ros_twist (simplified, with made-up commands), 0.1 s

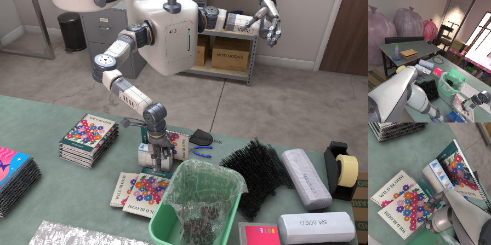R 519 -336 118, 56 -28 -78, -66 41 -62, 28, tips 15 26 125, 23 68 126, 7 68 125, -10 40 66, -22 39 60. L 433 127 483, 13 -79 -60, -98 -18 3, 96, tips 15 12 123, 21 -106 124, 4 -106 125, -13 -107 122, -28 -104 102. Camera 1192 -614 977, -64 38 -66, 50 86 0

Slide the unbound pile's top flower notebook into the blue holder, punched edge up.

right_twist: {linear: {x: 0.008, y: 0.054, z: -0.004}, angular: {x: 0.02, y: -0.03, z: -0.69}}
right_gripper: {position: 0.027}
right_thumb: {thumb_x: 0.000, thumb_y: 0.000, thumb_z: 0.000}
right_index: {index_x: 0.000, index_y: 0.000, index_z: 0.000}
right_middle: {middle_x: 0.000, middle_y: 0.000, middle_z: 0.000}
right_ring: {ring_x: 0.000, ring_y: 0.000, ring_z: 0.000}
right_little: {little_x: 0.000, little_y: 0.000, little_z: 0.000}
left_twist: {linear: {x: 0.000, y: 0.000, z: 0.000}, angular: {x: 0.00, y: 0.00, z: 0.00}}
left_gripper: {position: 0.096}
left_thumb: {thumb_x: 0.000, thumb_y: 0.000, thumb_z: 0.000}
left_index: {index_x: 0.000, index_y: 0.000, index_z: 0.000}
left_middle: {middle_x: 0.000, middle_y: 0.000, middle_z: 0.000}
left_ring: {ring_x: 0.000, ring_y: 0.000, ring_z: 0.000}
left_little: {little_x: 0.000, little_y: 0.000, little_z: 0.000}
